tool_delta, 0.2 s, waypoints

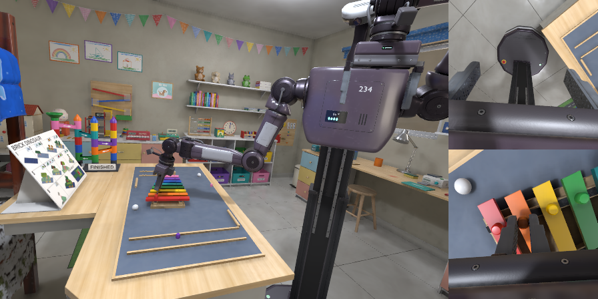R -268 400 947, -25 97 2, 11 1 99, 15. L 334 -38 504, 0 100 0, -90 0 43, 110. Base. Camera 484, 2 20 98, 100 -10 0

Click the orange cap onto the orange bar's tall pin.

R498499503499501500485 L500500500500500500500
